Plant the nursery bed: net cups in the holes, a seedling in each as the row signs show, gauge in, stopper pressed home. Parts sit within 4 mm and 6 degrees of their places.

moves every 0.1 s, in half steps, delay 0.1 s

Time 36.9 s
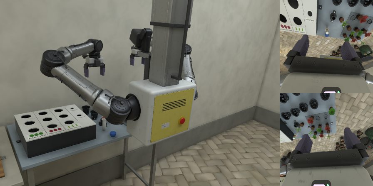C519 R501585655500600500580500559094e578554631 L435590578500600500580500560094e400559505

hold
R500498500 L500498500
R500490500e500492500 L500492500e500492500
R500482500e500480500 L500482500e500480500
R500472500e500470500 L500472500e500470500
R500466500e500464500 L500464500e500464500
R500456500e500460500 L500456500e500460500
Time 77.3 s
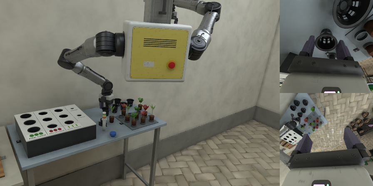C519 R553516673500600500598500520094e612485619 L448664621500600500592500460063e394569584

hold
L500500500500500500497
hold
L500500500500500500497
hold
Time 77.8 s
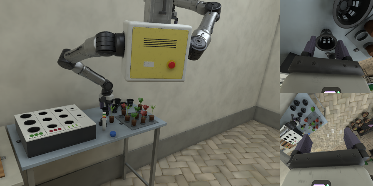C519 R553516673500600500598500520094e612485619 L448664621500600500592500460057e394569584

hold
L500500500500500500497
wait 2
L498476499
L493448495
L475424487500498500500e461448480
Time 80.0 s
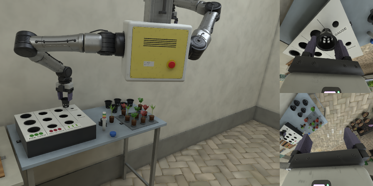C519 R553516673500600500598500520094e612485619 L386634580501600501597499477055e366540516

L408494442500492500500e513488433
L415496446500492500500e514492441
L433502457e512498460
L448506467502496501500
L469512480
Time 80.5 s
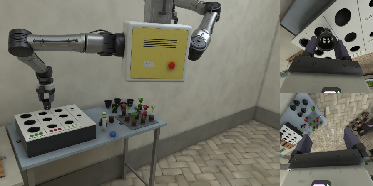C519 R553516672500600500598500520094e612485619 L363632565500600501599500484055e369537500

L487516489
L496510499
L499504502
hold
hold
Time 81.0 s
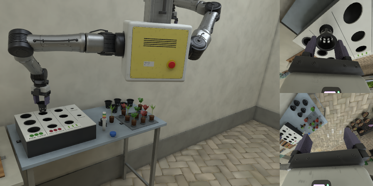C519 R553516673500600500598500520094e612485619 L359635562500600502599500485055e369537499

L500520500
L500542500
L500560500
L502562501498500499517
L500554500
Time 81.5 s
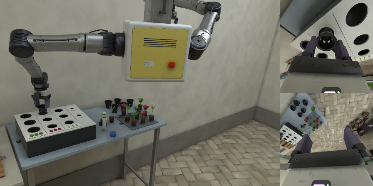C519 R553516673500600500598500520094e612485619 L359642562500600502599500485055e368538505

L500538500
L500520500
L500506500
hold
hold
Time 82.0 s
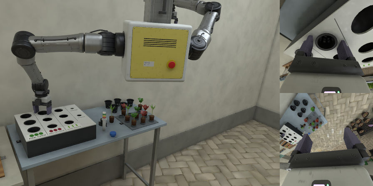C519 R553516673500600500598500520094e612485619 L359651562501600501599500485072e366541512

hold
hold
L509482505
L521466514500500500504
L547466534
L572476553
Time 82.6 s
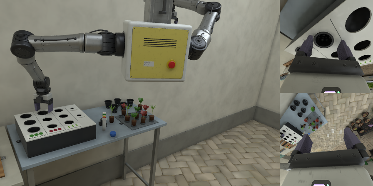C519 R553516672500600500598500520094e612485619 L362647564500600501599500485072e367540510

L591488566
L595496568
L595500566
L595502568500500500500
L595506568
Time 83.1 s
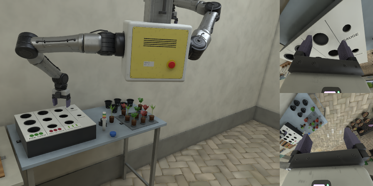C519 R553516673500600500598500520094e612485619 L385644581500600501599500485076e366543521

L595508568
L597508568
L595508568
L595510566e530528602
L595508568e536526602
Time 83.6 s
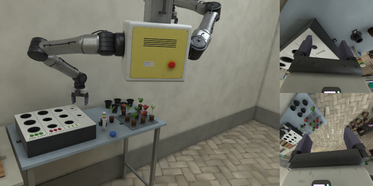C519 R553516673500600500598500520094e612485619 L410646599500600501599500485076e369550545

L594506570500500500500e543526600
L595508568e549530594
L595510566e556530592
L595510566e560528587
L595510568500500500500e567528586
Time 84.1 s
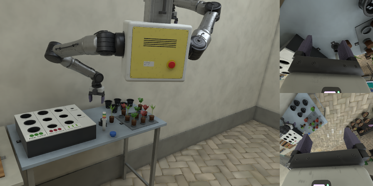C519 R553516673500600500598500520094e612485619 L435649617500600500599500485076e380557571

L593512567e572528579
L589516561e574528571
L580520556e572528560
L565524544e562526546
L547526534
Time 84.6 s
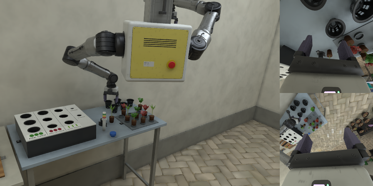C519 R553516673500600500598500520094e612485619 L458653633500600500599500485076e399565590

L527524520
L510520508
hold
L498504499
hold
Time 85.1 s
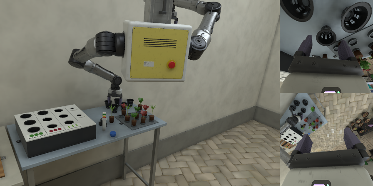C519 R553516673500600500598500520094e612485619 L463658637500600500599500485076e407569595

hold
L500512500
L500524500500500500497
L500530500
L500526500
L500514500
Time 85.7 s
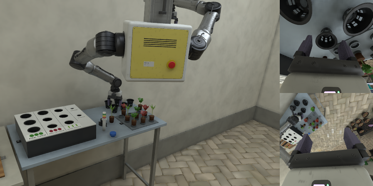C519 R553516673500600500598500520094e612485619 L462663637500600500599500485073e408572595

L500504500500500500497
hold
L500500500500500500497
hold
L500500500500500500497
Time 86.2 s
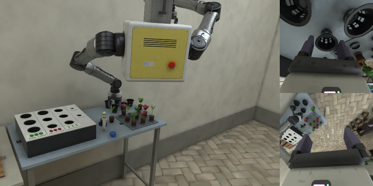C519 R553516673500600500598500520094e612485619 L462664637500600500599500485067e409573594

hold
L500500500500500500497
hold
L500500500500500500497
hold
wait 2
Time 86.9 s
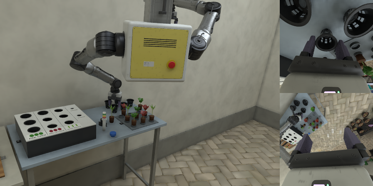C519 R553516673500600500598500520094e612485619 L462664637500600500599500485060e409573594

L497476497
L489452490500500500497
L468438470e449454482
L449438448
L435444432
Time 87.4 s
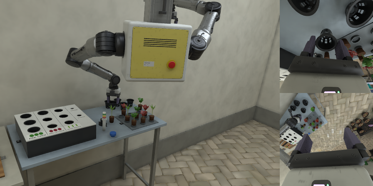C519 R553516673500600500598500520094e612485619 L458654632500600501599500485059e403567593

L429454426
L426462423
L424466420
L423470419e433462413
L423472419e439460408
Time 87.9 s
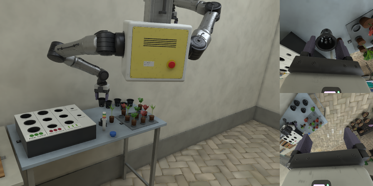C519 R553516673500600500598500520094e612485619 L440643613500600501599500485059e383557574

L422472421
L423474419
L423476419
L424476422
L424476422
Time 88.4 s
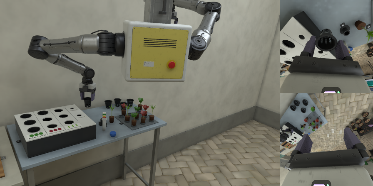C519 R553516672500600500598500520094e612485619 L419636592500600501599500485059e369548547

L423478419
L421478417
L423478417500500500500
L423480419
L423482419
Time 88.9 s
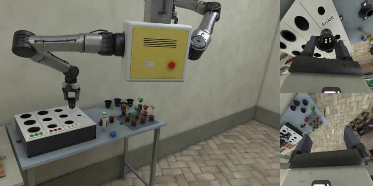C519 R553516672500600500598500520094e612485619 L399630570500600501599500485059e366540513

L421486419e530476387
L420492421e534480399
L427502425e533482420
L435512432e526484445
L450526448
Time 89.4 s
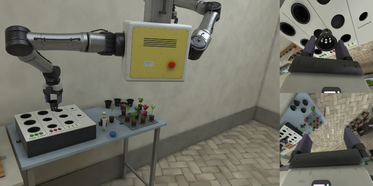C519 R553516672500600500598500520094e612485619 L379628550500600501599500485059e374533485

L465532466
L485530484
L496522494
L500512500
hold
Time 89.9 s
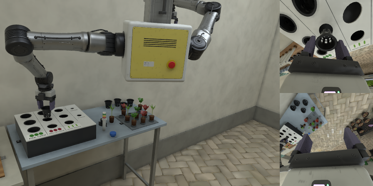C519 R553516673500600500598500520094e612485619 L373634543500600501599500485059e375532483

hold
hold
L500520500
L498544499
L499560502
L500562500500500500513e474512561
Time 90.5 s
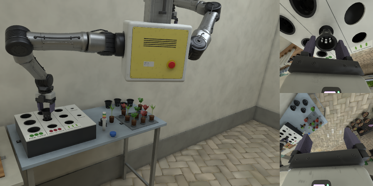C519 R553516672500600500598500520094e612485619 L373639543500600501599500485059e373533487

L500552500e477508560
L500538500e483508547
L500520500e492504523
L501508498
hold
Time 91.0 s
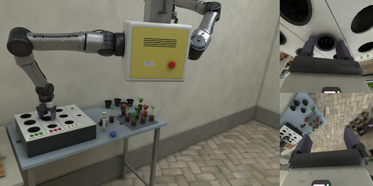C519 R553516673500600500598500520094e612485619 L373651543500600501599500485068e369536499

hold
hold
hold
L506482508
L514466520500500500504
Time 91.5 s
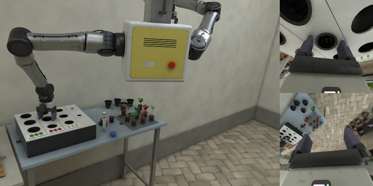C519 R553516673500600500598500520094e612485619 L373651543500600500599500485072e369536499

L530464547
L547476572
L560488589
L564494595
L564500595
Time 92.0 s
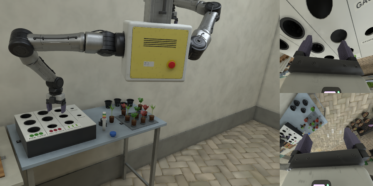C519 R553516673500600500598500520094e612485619 L384644559500600500599500485076e368537504

L564502595
L562504594
L562506594
L564508595e509530607
L564508593
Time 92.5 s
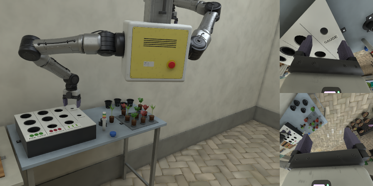C519 R553516673500600500598500520094e612485619 L400645584500600500599500485076e366546528

L562506594
L564508593
L564508595
L564508595
L564508595
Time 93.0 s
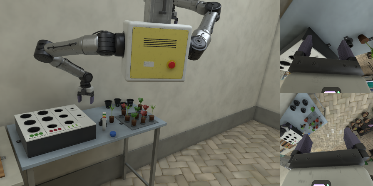C519 R553516673500600500598500520094e612485619 L417647609500600500599500485076e372554555

L564508593e553520595
L564508593
L562506594
L562510594
L563512592
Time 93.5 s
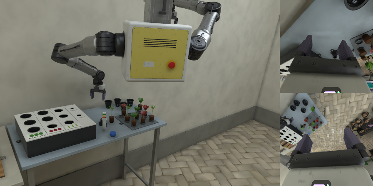C519 R553516673500600500598500520094e612485619 L433649634500600500599500485076e386560579

L558516587
L553520578500500500500
L542524562e568520548
L531524545
L517522525
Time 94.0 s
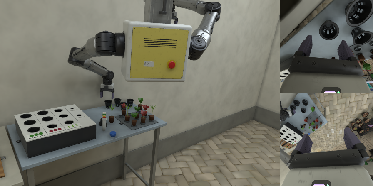C519 R553516673500600500598500520094e612485619 L447654654500600500599500485076e405567595

L506520508
L499512502
hold
hold
hold
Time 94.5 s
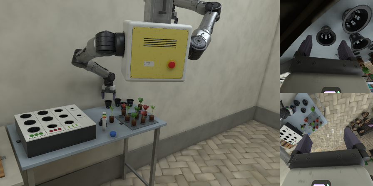C519 R553516673500600500598500520094e612485619 L448658656500600500599500485076e410569597

L500514500
L500526500500500500497
L500530500
L500524500
L497514501
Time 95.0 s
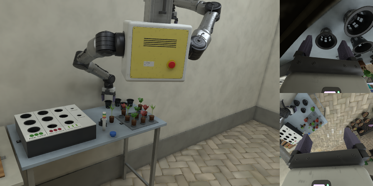C519 R553516672500600500598500520094e612485619 L448662656500600500599500485076e412572597

L500506500500500500497
hold
L500500500500500500497
L500500500
L500500500500500500497
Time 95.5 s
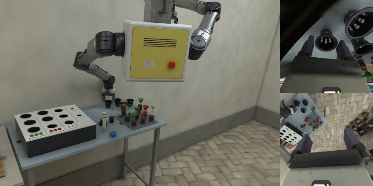C519 R553516673500600500598500520094e612485619 L448664656500600500599500485067e413573597

hold
L500500500500500500497
hold
L500500500500500500497
hold
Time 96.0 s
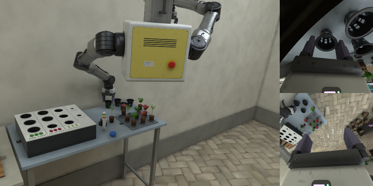C519 R553516673500600500598500520094e612485619 L448664656500600500599500485061e413573597

hold
hold
L498476495
L493452485500500500497
L478436460e437450480
L467438433
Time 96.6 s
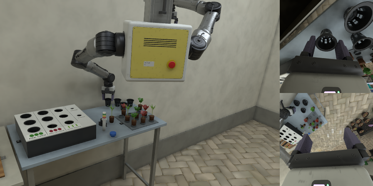C519 R553516673500600500598500520094e612485619 L447657654500600500599500485059e409570596

L458446411
L455456401
L453464398
L452468398
L450472395e434470417
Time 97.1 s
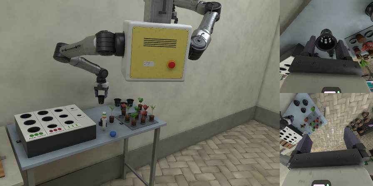C519 R553516673500600500598500520094e612485619 L436645631500600501599500485059e388559581

L451474393e440470413
L452476396e446470408
L450478395e450470402
L450478395
L452478396
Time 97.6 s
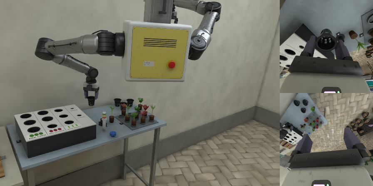C519 R553516673500600500598500520094e612485619 L423638603500600501599500485059e373551557

L452478396500500500500
L452478396
L452478396
L452478396
L452480396
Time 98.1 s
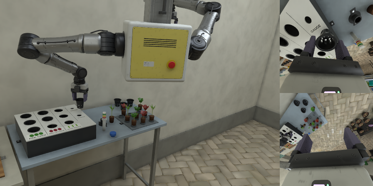C519 R553516673500600500598500520094e612485619 L411632576500600501599500485059e366544526

L452480396
L452482396e528458368
L450484395e541456368
L450488395
L452494396
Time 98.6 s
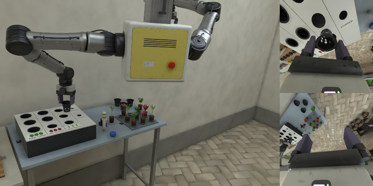C519 R553516672500600500598500520094e612486619 L398627548500600501599500485059e372533491

L454504403
L457512412e540464442
L467526433
L478534454
L491532478
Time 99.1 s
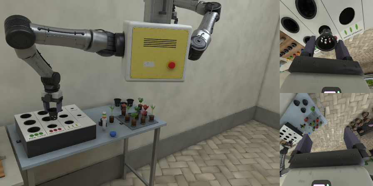C519 R553516672500600500598500520094e612486619 L388630526500600501599500485059e382523472

L496524492
L500512500
hold
hold
L500522500
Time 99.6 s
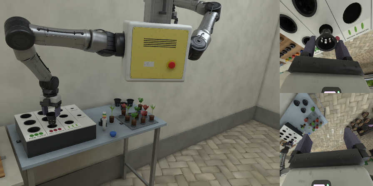C519 R553516673500600500598500520094e612485619 L387634524500600501599500485059e381524474

L498544499
L499560502e465528556
L500562500500500500513e461522569
L500554500e466520566
L500540500e477520551
